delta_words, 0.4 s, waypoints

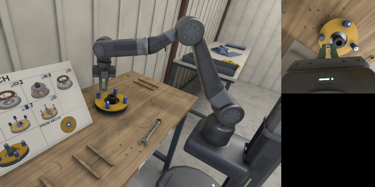R -139 424 760, 0 100 0, 97 0 24, 16. Base. Camera 536, 7 49 87, 99 -13 0

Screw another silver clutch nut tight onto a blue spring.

R right 24 down 1 near 46 ccw 44 close 16 B500500500
